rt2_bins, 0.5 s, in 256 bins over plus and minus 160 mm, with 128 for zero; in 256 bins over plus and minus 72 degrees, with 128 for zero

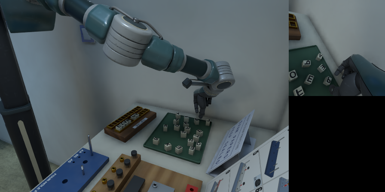R 512 -426 59, 2 1 -100, 50 86 2, 15, tips 15 26 124, 16 68 125, 6 44 74, -10 40 66, -21 39 59. Base. Camera -39 -849 439, 51 76 -41, 82 -57 -2

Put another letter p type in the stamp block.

0 129 127 122 128 128 128 216 128 128 128 128 128 128 128 128 128 128 128 128 128 128 128 128 128 128
